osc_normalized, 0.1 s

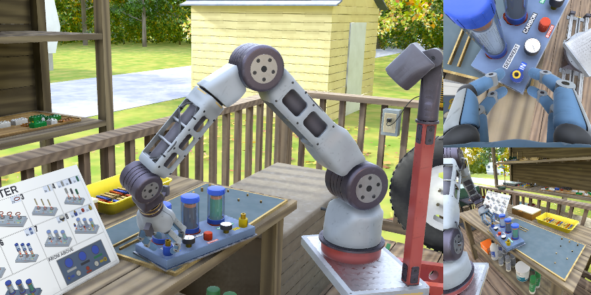R 811 -49 85, -25 -50 -83, -88 47 -1, 38, tips 19 -27 146, 18 27 146, -18 26 147, -18 -26 146. Base. Camera 914 1265 670, -18 -95 -24, -98 18 1

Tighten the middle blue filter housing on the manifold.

[-0.007, -0.018, 0.085, -0.014, -0.072, -0.123, 0.23, 0.002, -0.020, 0.000, 0.000, 0.024, 0.000, 0.000, 0.022, 0.000, 0.000, -0.022, 0.000, 0.000, 0.000, 0.000]
